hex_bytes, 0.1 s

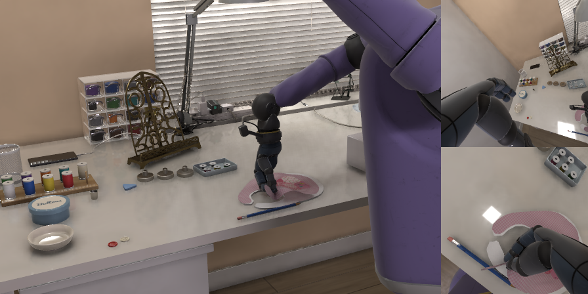R 108 564 1349, 28 68 -68, -26 73 63, 0, tips 17 36 106, 26 42 107, 7 42 107. L 57 51 1206, 0 100 0, 93 0 -36, 83, tips 17 11 104, 26 -92 107, 7 -92 107. Camera 601, -1 32 95, 100 4 0

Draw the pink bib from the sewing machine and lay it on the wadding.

80280380780E7E77E6FFF800800800800800800800800800800800800800800800000800800800800800800800800800
